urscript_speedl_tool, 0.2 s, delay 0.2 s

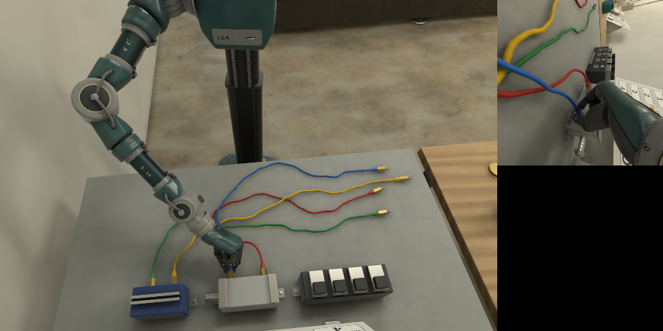R -86 869 215, 1 75 -66, 100 0 2, 0, tips 15 37 124, 17 55 126, 6 45 62, -10 43 56, -22 42 51. Base. Camera 910, -3 85 53, 100 4 0

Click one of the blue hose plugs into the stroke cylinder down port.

speedl(in_tool([0.000, 0.001, -0.004, 0.00, 0.00, 0.00]), a=5)
rq_move(255)
set_thumb([0.000, 0.000, 0.000])
set_index([0.000, 0.000, 0.000])
set_middle([0.000, 0.000, 0.000])
set_ring([0.000, 0.000, 0.000])
set_little([0.000, 0.000, 0.000])
set_base([0.000, 0.000, 0.00])
